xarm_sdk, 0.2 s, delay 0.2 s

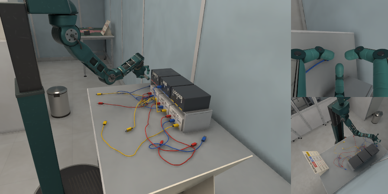R 682 210 84, 77 19 -61, 55 -70 46, 25, tips 0 -21 136, 18 10 137, -18 11 137. Base. Camera -112 -1034 596, 48 77 -42, 85 -52 3
arm.set_servo_cartesian([682.0, 210.4, 83.5, 143.1, -39.8, 63.8])
arm.set_gripper_position(147)
arm.move_thumb(0.0, -21.1, 136.3)
arm.move_index(18.1, 10.5, 136.5)
arm.move_middle(-18.3, 10.6, 136.6)
base.move(0.0, 0.0, 0.0)

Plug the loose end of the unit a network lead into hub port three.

arm.set_servo_cartesian([681.9, 186.1, 40.7, 159.6, -31.7, 37.3])
arm.set_gripper_position(148)
arm.move_thumb(0.0, -21.3, 136.7)
arm.move_index(18.1, 10.9, 136.6)
arm.move_middle(-18.4, 11.0, 136.7)
